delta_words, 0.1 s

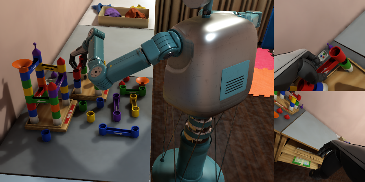R 324 764 1670, 0 100 0, -90 0 44, 57, tips 15 11 124, 21 82 126, 4 83 126. L -282 779 1348, 0 100 1, 100 0 -7, 19, tips 16 -28 124, 21 -62 125, 4 -62 126. Base. Camera 1663, 2 57 82, 100 -4 0

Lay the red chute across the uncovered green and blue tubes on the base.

R right 0 open 1t500499500i500500500m500500500 L down 1 tipnear 1 close 15t501490497i500507498m500504499 B500500500
